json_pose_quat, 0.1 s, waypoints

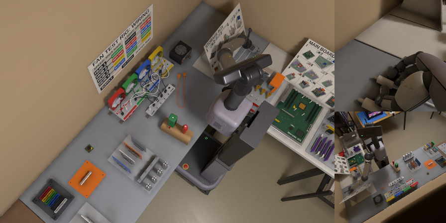R 163 -718 802, 9 -59 -80, -99 0 -11, 8, tips 15 25 90, 15 54 92, 5 37 63, -8 34 55. Base. Camera 29 607 2443, 18 -32 -93, -80 -60 5
{"arm": {"position": [0.163, -0.718, 0.802], "rotation": [0.182, 0.659, -0.683, 0.256], "gripper": 0.008, "thumb": [0.015, 0.025, 0.090], "index": [0.015, 0.054, 0.092], "middle": [0.005, 0.037, 0.063], "ring": [-0.008, 0.034, 0.055]}, "base": [0.000, 0.000, 0.000]}

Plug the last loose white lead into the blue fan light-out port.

{"arm": {"position": [0.163, -0.718, 0.801], "rotation": [0.178, 0.660, -0.685, 0.252], "gripper": 0.002, "thumb": [0.014, 0.029, 0.090], "index": [0.015, 0.049, 0.092], "ring": [-0.008, 0.034, 0.056]}}
